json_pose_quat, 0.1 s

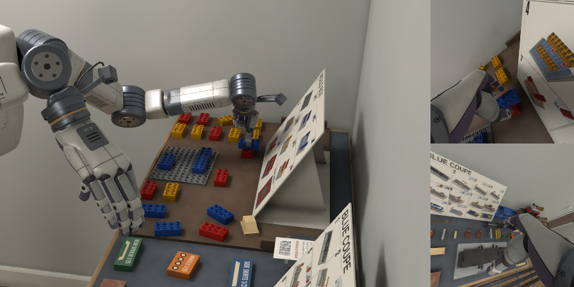R 621 -65 1223, 0 0 -100, 100 0 0, 96, tips 15 -12 123, 21 106 124, 4 106 125, -13 107 122, -28 104 102. L 289 766 920, 0 0 -100, 51 -86 0, 28, tips 15 -17 124, 15 -76 126, 6 -44 75, -10 -40 66, -21 -39 60. Base. Camera 1239 -588 1742, -56 70 -45, 77 63 2
{"right": {"position": [0.621, -0.065, 1.223], "rotation": [0.001, -0.707, -0.707, 0.000], "gripper": 0.096, "thumb": [0.015, -0.012, 0.123], "index": [0.021, 0.106, 0.124], "middle": [0.004, 0.106, 0.125], "ring": [-0.013, 0.107, 0.122], "little": [-0.028, 0.104, 0.102]}, "left": {"position": [0.289, 0.766, 0.920], "rotation": [0.001, -0.965, -0.262, -0.001], "gripper": 0.028, "thumb": [0.015, -0.017, 0.124], "index": [0.015, -0.076, 0.126], "middle": [0.006, -0.044, 0.075], "ring": [-0.010, -0.040, 0.066], "little": [-0.021, -0.039, 0.060]}, "base": [0.000, 0.000, 0.000]}

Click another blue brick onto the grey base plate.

{"left": {"position": [0.289, 0.766, 0.914], "rotation": [0.002, -0.965, -0.261, -0.002], "gripper": 0.019, "thumb": [0.015, -0.023, 0.124], "index": [0.015, -0.070, 0.126], "ring": [-0.010, -0.040, 0.067]}}
